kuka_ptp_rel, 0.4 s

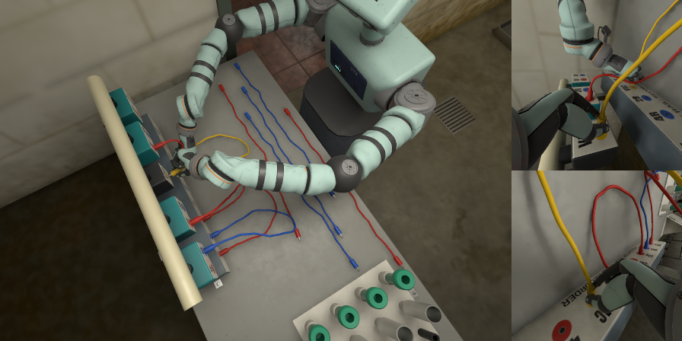R joints 104 37 -84 59 102 -53 -50, 754 -75 55, 66 -29 -69, 0 92 -39, 2, tips 11 30 103, 15 50 105, 6 37 53. L joints 108 41 -71 52 127 -51 -61, 769 45 202, 66 -8 -75, 0 100 -10, 2, tips 13 -29 104, 13 -50 105, 5 -38 53. Torso joints 131. Base. Camera 692 380 912, -15 -30 -94, -87 50 -2

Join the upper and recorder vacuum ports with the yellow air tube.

R: PTP_REL {A1 -0.24, A2 -0.67, A3 0.14, A4 -1.03, A5 0.11, A6 0.10, A7 -0.58}
R: GRIP(0.4)
L: PTP_REL {A1 0.06, A2 -0.68, A3 0.35, A4 -1.42, A5 0.45, A6 -0.60, A7 -0.69}
L: GRIP(0.2)
